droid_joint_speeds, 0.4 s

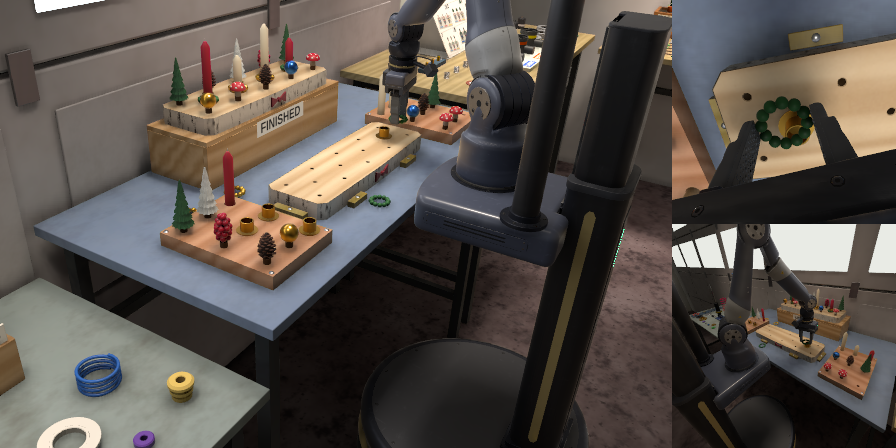R joints 31 28 108 -1 43 -37, 365 -182 102, -1 -1 -100, -11 99 -1, 48. Torso joints 522. Base. Camera -281 1282 680, 42 -76 -49, -86 -50 4

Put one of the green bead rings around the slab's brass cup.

[-0.14, 0.18, -0.16, 0.01, -0.02, 0.02, 0.65, 0.000, 0.000, 0.000, 0.000]
